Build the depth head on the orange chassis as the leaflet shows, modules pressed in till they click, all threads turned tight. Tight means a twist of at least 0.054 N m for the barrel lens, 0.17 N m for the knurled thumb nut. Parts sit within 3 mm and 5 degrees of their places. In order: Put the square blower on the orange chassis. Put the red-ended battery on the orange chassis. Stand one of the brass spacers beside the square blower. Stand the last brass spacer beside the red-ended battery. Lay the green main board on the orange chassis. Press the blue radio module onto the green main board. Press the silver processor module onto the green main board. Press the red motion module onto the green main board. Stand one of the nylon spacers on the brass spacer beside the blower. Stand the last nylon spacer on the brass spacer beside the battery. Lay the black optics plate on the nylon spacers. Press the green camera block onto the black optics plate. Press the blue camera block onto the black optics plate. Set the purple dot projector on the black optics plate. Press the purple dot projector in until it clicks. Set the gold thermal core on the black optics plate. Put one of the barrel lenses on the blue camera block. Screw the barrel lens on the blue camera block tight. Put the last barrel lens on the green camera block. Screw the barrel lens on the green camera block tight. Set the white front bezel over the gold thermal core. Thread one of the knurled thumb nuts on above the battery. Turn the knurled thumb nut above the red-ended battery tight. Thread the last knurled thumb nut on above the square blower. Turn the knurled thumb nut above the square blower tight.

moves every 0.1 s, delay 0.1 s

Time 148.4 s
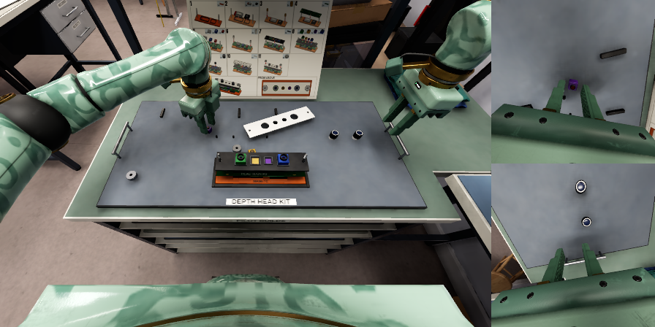C558 R590589329500600500500500600033e628527267 L474608345502600500545499589030e416556299 E500558

hold
hold
L500500499500500500470
hold
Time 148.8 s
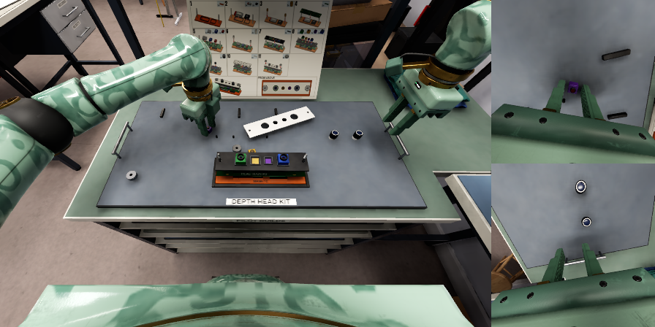C558 R590589329500600500500500600033e628527267 L474609345502600500545499589030e416557299 E500558

hold
hold
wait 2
L502486498500499500500
L507473493500498500500
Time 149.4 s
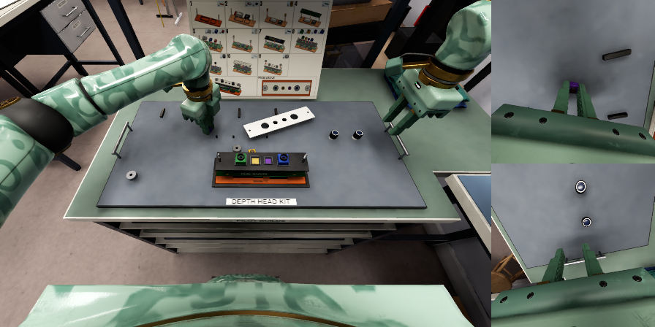C558 R590589329500600500500500600033e628527267 L474609345502600500545499589015e416557299 E500558

L521470481500494500500
R500500499 L534474470500489500500
L541476464499487500500
L543478462499487500500
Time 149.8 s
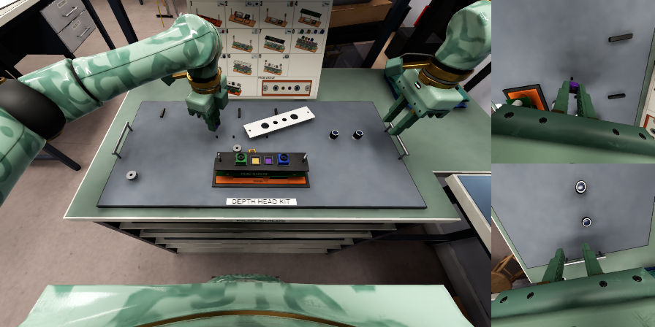C558 R590590329500600500500500600033e628527267 L482598338502600501537498593015e418549302 E500558

L543478462499486500500
L543480462499486500500
L541488464499487500500
L538496466500488499500
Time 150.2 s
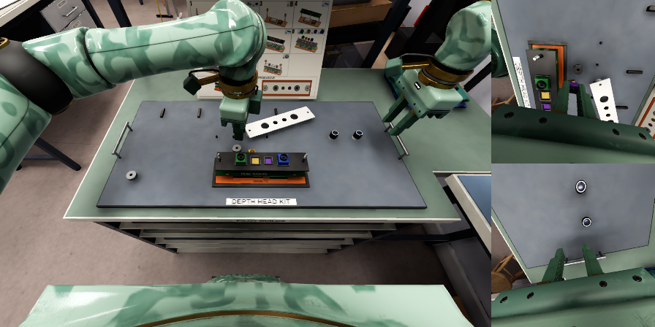C558 R590590329500600500500500600033e628527267 L501589321501600500517500599015e429538305 E500558

L531501472500491499500e526497501
L523504479499493500500e521501500
L512506489
L504508496
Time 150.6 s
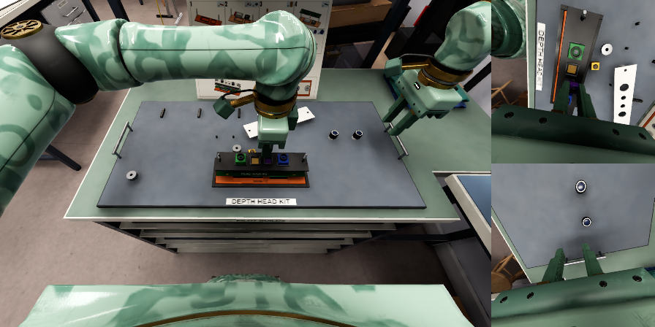C558 R590590329500600500500500600033e628527267 L513589310501600500504500600015e441535306 E500558

L500506499
hold
L500499500
hold
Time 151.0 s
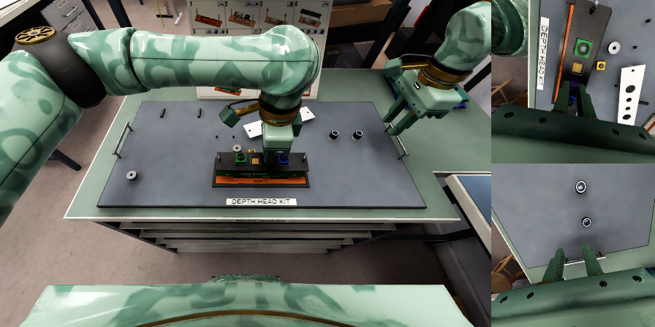C558 R590590329500600500500500600033e628527267 L515592308501600499501501600015e442537306 E500558

hold
hold
hold
L499499500
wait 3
L500503499
L501506499
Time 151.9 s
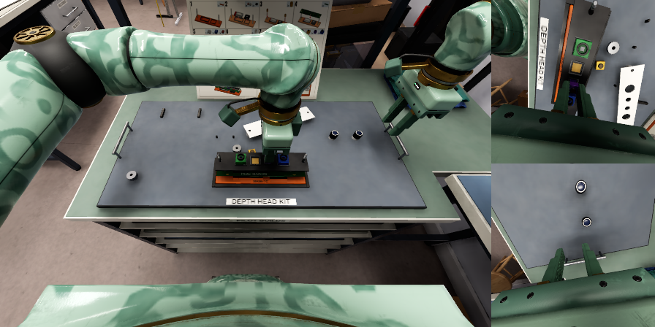C558 R590590329500600500500500600033e628527267 L515591308501600499501501600015e441537306 E500558

L501507499
L500506499
L500505499501500499500
L500505499
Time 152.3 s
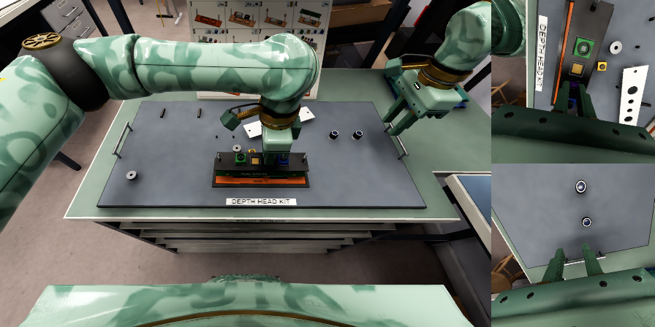C558 R590590329500600500500500600033e628527267 L515594308501600499501501600015e442539306 E500558

L500503499500500500500
hold
hold
L500501499
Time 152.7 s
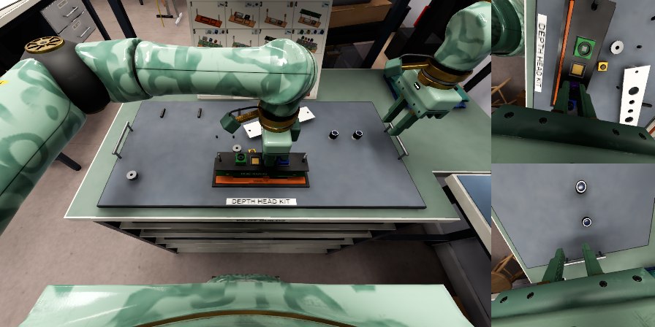C558 R590590329500600500500500600033e628527267 L515595308502600500501500600015e441540306 E500558

L500500499500500500510
hold
hold
L499499500
